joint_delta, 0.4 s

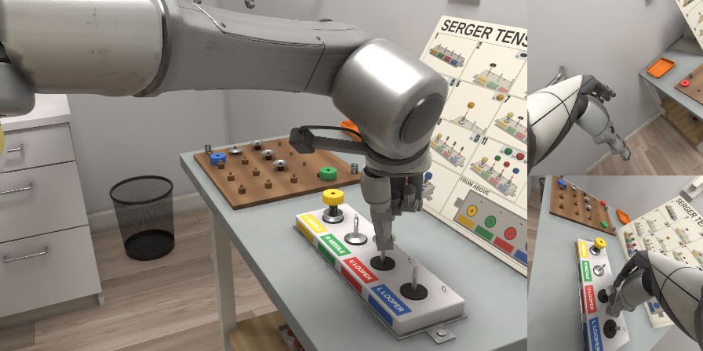R joints 90 85 -95 99 126 -44 -42, 645 -391 884, 5 -3 -100, 52 86 0, 6, tips 17 35 122, 18 67 123, 7 48 70, -11 45 63. L joints 62 77 -23 123 78 -98 55, 584 338 1087, 0 0 -100, -100 0 0, 104, tips 9 10 133, 25 -112 135, 6 -113 135, -11 -113 131. Torso joints 572. Base. Camera 381 -900 1222, 20 89 -41, 97 -24 -4

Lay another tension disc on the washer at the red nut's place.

R497498499500498504501494t500505498i500495498m500500500r500499501 B500500500
